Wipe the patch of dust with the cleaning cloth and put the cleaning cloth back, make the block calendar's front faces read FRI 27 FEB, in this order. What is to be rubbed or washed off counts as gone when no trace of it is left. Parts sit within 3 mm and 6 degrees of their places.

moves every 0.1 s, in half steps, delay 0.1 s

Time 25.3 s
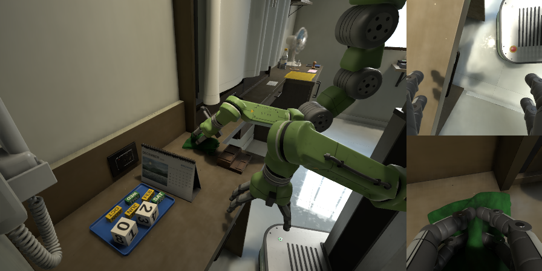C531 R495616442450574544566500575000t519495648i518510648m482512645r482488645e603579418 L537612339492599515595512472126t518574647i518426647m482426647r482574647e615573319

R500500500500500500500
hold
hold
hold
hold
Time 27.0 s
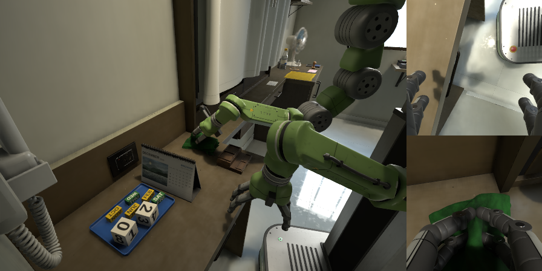C531 R495615442450574544566500575000t519495647i518510648m482513645r482488645e602579418 L537612339492599515595512472122t518569647i518431647m482431647r482569647e615573319

Rt500473500i500524499m500520501r500479501 Lt500491500i500511500m500511500r500489500
Rt500474500i500527501m500521501r500478501 Lt500494500i500504500m500504500r500496500
Rt500489500i500514500m500517500 Lt500496500i500504500m500504500r500496500
Rt500498500i500504500m500509500r500496500 Lt500502501i500508501m500508501r500492501
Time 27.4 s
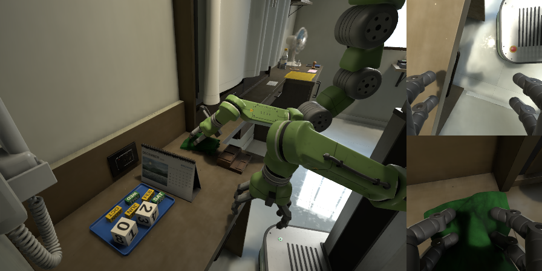C531 R495616442450574544566500575049t519467646i518532646m482532646r482467646e602579418 L537612339492599515595512472099t518557647i518442647m482442647r482558647e615573319

Rm500500501r500501500 Lt500506500i500499500m500499500r500501500
Rm500496500 Lt500498499i500500499m500500499r500500499
Rm500496500 Lt500490500i500512500m500512500r500488500
Rr500501501 Lt500498500i500499500m500499500r500501500
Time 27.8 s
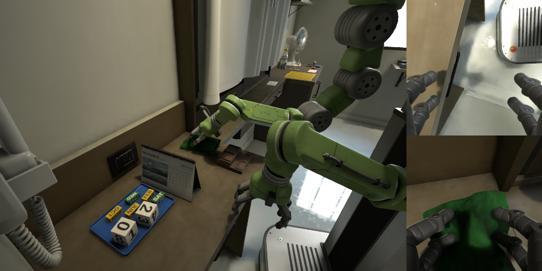C531 R495616442450574544566500575051t519467646i518533646m482535647r482466646e602579418 L537612339492599515595512472097t518558647i518445647m482445647r482555647e615573319

Lt500500499i500497500m500497500r500503500
R504498499m500499500 Lt500502499
R506498498
R506478498 L497498500500506500500
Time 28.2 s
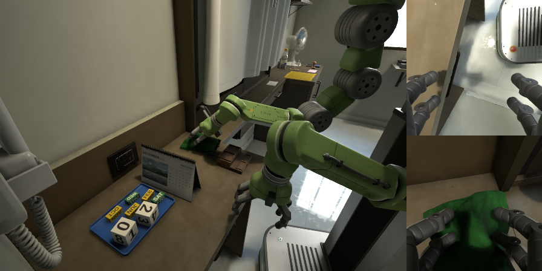C531 R495616442450574544566500575050t519467646i518533646m482534646r482466647e603579418 L537612339492599515595512472094t518555646i518445647m482445647r482555647e615573319

R502452499 L489496499500516503500
R504426499500496500500 L476494500498532504500
R510410499500492500500 L463492500498550507500
R517396498500484500500 L452488500498562507500
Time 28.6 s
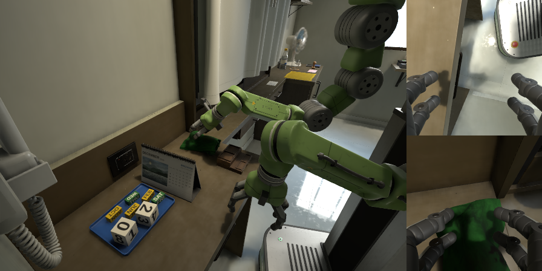C531 R496605442449574543565500576050t519467646i518533646m482533646r482467647e602578418 L533611339493599516589513457095t518555646i518445647m482445647r482555647e612573320

R521386497500478500500 L448486498497568508500
R527382498502474499500 L448486498498570510500
R531380496502472499500 L448488498498572510500
R534380497499468498500 L446488499498572510500
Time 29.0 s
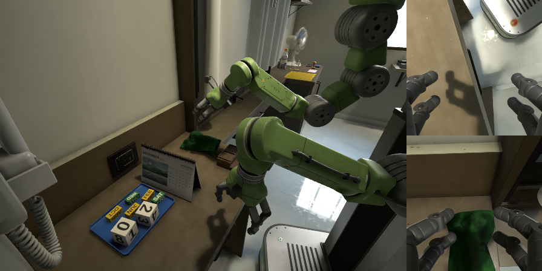C531 R500582441443574535552499586050t519467646i518533646m482533646r482467647e603573418 L523609339496598517559517421095t518555646i518445647m482445647r482555647e600570321

R536382495499464498500 L446486499498570510500
R539394496500462500500 L446486499498570510500
R540406494500462500500 L442486500498570510500
R530438495500472500500 L436486503498570510500
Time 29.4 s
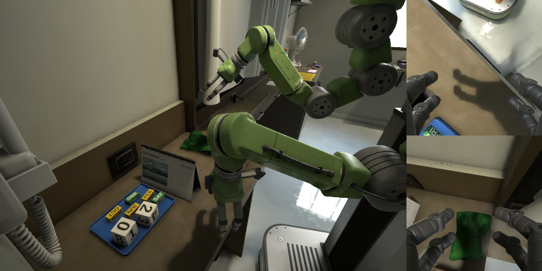C531 R507560440436574520529500596050t519467646i518533646m482533646r482467647e603566420 L511607339499598518512518402095t518555646i518445647m482445647r482555647e588566322

R514472498500486500500 L429484504499570511500
L423484506501570510500
L420486509501570510500
Re500502500 L419486510501570510500e419458507
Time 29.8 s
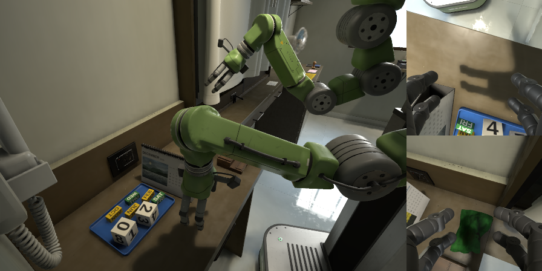C531 R510554439434574513519500598050t519467646i518533646m482533646r482467647e604563421 L496604340502598517463517409095t518555646i518445647m482445647r482555647e573560323

R503498500 L421486513502570511500
L422486517502570511500
L426490522504570510500
L432492525505570512500
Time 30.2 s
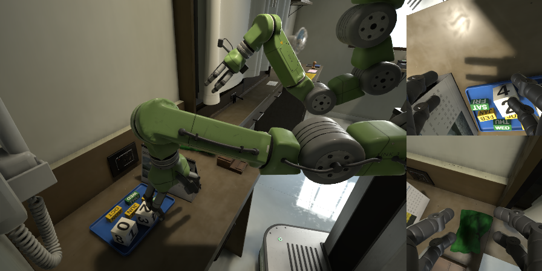C531 R510554439434574513520500598050t519467646i518533646m482533646r482467647e604563421 L480601343504598517423514438095t518555646i518445647m482445647r482555647e555551325

L438494530505570512500
L447498536505570512500
L455502542505570512500
L467508547505570512500e457482524
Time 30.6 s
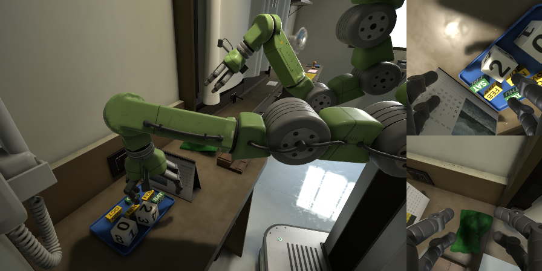C531 R509554439434574513520500598050t519467646i518533646m482533646r482467647e604563421 L467601349507598518402510484095t518555646i518445647m482445647r482555647e541543328

L479512552508570512500e469490525
Re500496500 L492518555506566510500
L499520557506562510500
L504528541505544509500
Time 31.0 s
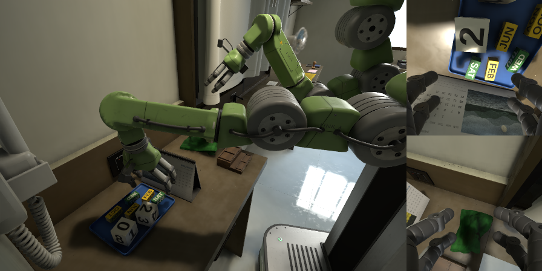C531 R509554439435574513520500598050t519467646i518533646m482533646r482467647e603563421 L463604360510598518405503532095t518555646i518445647m482445647r482555647e534539333

L504536520504520505500
L504528505501504502500
hold
L502500499
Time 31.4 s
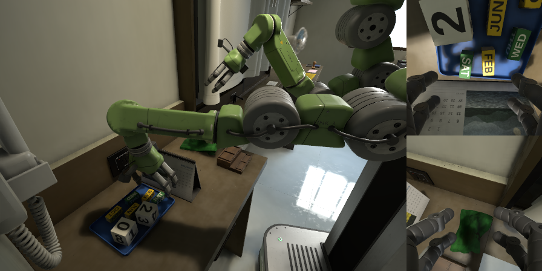C531 R509554439435574513520500598050t519467646i518533646m482533646r482467647e604562421 L463610364510598518411500546095t518555646i518445647m482445647r482555647e532540336

hold
hold
L503506500
L502516499
L503524500500502500500
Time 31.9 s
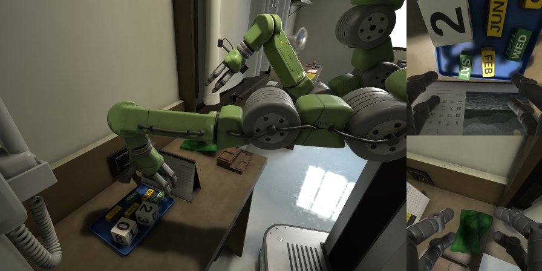C531 R510554439434574513520500598050t519467646i518533646m482533646r482467647e604562421 L463611364510598518411500545095t518555646i518445647m482445647r482555647e533540336

L503528500
L508522506
Re497498500 L512510514501498502500e510528505
L514500519501496502500e514526507
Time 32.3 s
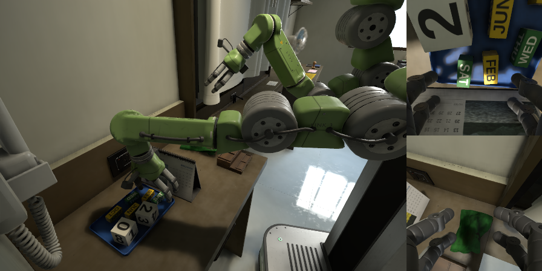C531 R509554439435574513520500598050t519467646i518533646m482533646r482467647e604562421 L464616365510598518411500546095t518555646i518445647m482445647r482555647e532542336

L517498522500494500500e514520509
L521496527500490500500
L526500530500484500500
L525500531500484500500
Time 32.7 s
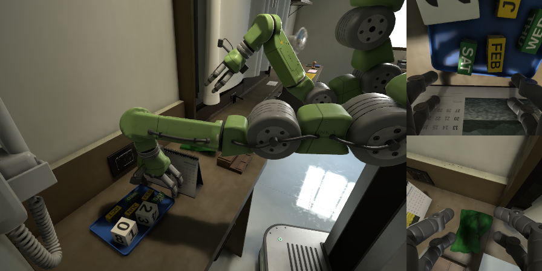C531 R509554439435574513520500598050t519467646i518533646m482533646r482467647e604562421 L467616370508598519409500541095t518555646i518445647m482444647r482556647e536547338

L522500528500484500500
L516498521500488500500
L513498515500490500500
L508498509
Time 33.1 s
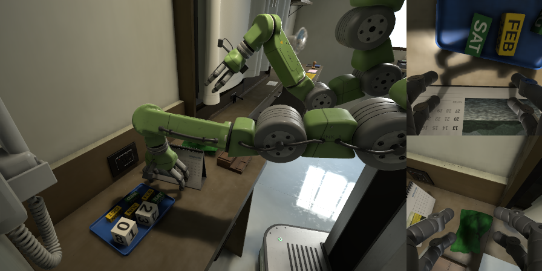C531 R510554439434574513520500598050t519467646i518533646m482533646r482467647e604562421 L471616375506598519405500532095t518555646i518445647m482444647r482556647e540551340

hold
hold
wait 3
L503498497
hold
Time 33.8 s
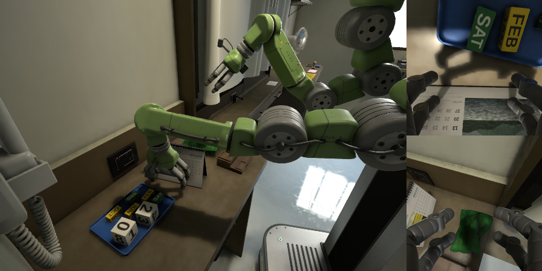C531 R510554439434574513520500598050t519467646i518533646m482533646r482467647e604562421 L471616376506598520405500530095t518555646i518445647m482444647r482556647e541551340

hold
hold
L502498493t500492501i500503500m500503500r500497500
L501496489t500487501i500509500m500509500r500491500
L499486490t500487500i500511500m500511500r500489500
